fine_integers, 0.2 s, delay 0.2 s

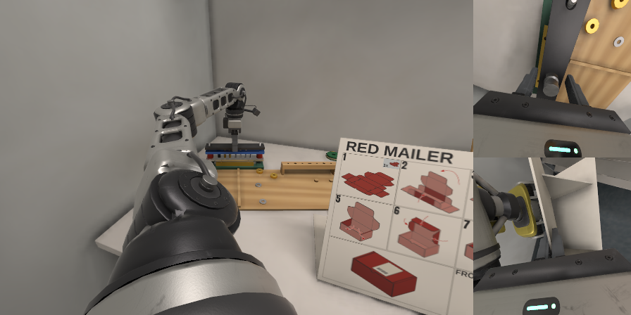R 242 -111 174, -46 35 -81, 87 0 -49, 3. L 246 723 101, 0 0 -100, -29 -96 0, 55. Base. Head 74 29. Camera 66 87 406, 25 84 -48, 96 -28 0
24154,-11096,17409,-18706,-17037,1529,265,24642,72331,10053,31084,-4536,4,5465,0,0,0,12841,5028

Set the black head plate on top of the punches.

24158,-11082,17526,-18683,-16992,1596,0,24781,72491,9982,31076,-4530,20,5465,-1,3,1,12834,5028
